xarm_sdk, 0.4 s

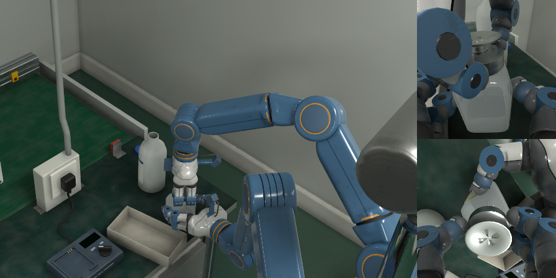R 566 -140 112, 0 0 -100, -73 68 0, 42, tips 0 -32 115, 16 31 117, -15 33 117. L 546 -138 67, 98 -13 -14, -14 -99 -3, 64, tips 0 36 115, 15 -60 117, -15 -41 117. Camera -183 787 1303, 45 -61 -65, -76 -65 8
right.set_servo_cartesian([566.0, -139.7, 111.8, -179.8, 0.0, -132.9])
right.set_gripper_position(310)
right.move_thumb(0.0, -32.4, 115.2)
right.move_index(16.2, 31.1, 116.8)
right.move_middle(-14.8, 33.0, 116.6)
left.set_servo_cartesian([545.6, -138.0, 66.5, -167.5, -81.8, -20.3])
left.set_gripper_position(474)
left.move_thumb(0.0, 35.9, 115.3)
left.move_index(15.3, -60.1, 116.8)
left.move_middle(-14.7, -41.3, 117.4)

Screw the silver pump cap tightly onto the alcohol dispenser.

right.set_servo_cartesian([565.3, -139.4, 110.0, -179.8, 0.0, -183.7])
right.set_gripper_position(203)
right.move_thumb(0.0, -13.0, 107.0)
right.move_index(9.9, 15.1, 110.6)
right.move_middle(-10.5, 15.3, 109.4)
left.set_servo_cartesian([545.5, -138.3, 66.0, -167.9, -81.7, -19.9])
left.set_gripper_position(363)
left.move_thumb(0.0, 20.0, 110.3)
left.move_index(15.3, -60.4, 116.8)
left.move_middle(-12.6, -18.2, 110.4)
